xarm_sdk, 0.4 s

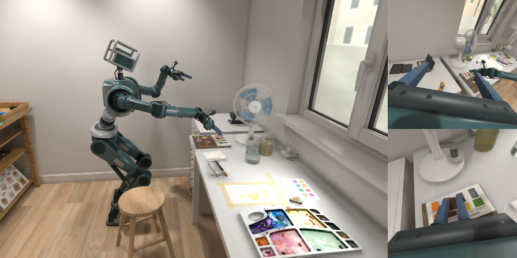R 692 -296 68, 75 -13 -65, -16 -99 1, 19. L 513 133 365, 79 -57 -24, -58 -81 0, 110. Base. Camera 274 -1849 675, 14 93 -34, 99 -14 2
right.set_servo_cartesian([692.1, -295.6, 68.5, 179.0, -49.7, -8.3])
right.set_gripper_position(145)
left.set_servo_cartesian([513.1, 133.0, 364.5, -179.9, -75.9, -35.9])
left.set_gripper_position(850)
base.move(0.0, 0.0, 0.0)

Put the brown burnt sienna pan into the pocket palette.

right.set_servo_cartesian([713.2, -282.5, 45.7, 180.0, -49.8, 0.7])
right.set_gripper_position(68)
left.set_servo_cartesian([513.1, 132.7, 364.6, -179.9, -75.9, -35.9])
base.move(-0.2, 0.1, 0.0)
